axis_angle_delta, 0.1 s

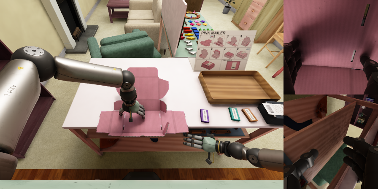R 369 -284 730, 38 75 -54, -14 62 77, 49, tips 0 -34 145, 23 33 147, 0 33 147, -23 33 147. L 498 56 820, 8 -2 -100, 1 100 -1, 119, tips 0 70 145, 23 -68 146, 0 -67 147, -23 -68 147. Base. Head 0 52. Camera 126 -2 1484, 62 0 -78, 0 -100 0

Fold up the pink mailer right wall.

right position: 1.2 0.7 1.7; rotation: 0.22 0.10 0.97 1.3; gripper: 4.9; thumb: 0.0 0.0 0.0; index: 0.0 0.0 0.0; middle: 0.0 0.0 0.0; ring: 0.0 0.0 0.0
left position: -0.2 0.1 -1.4; rotation: 0.79 -0.61 -0.06 0.9; gripper: 10.4; thumb: 0.0 -1.1 0.3; index: 0.0 1.3 0.3; middle: 0.0 0.0 0.0; ring: 0.0 0.1 0.0
base: 0.0 0.0 0.0
head: -0.1 0.0
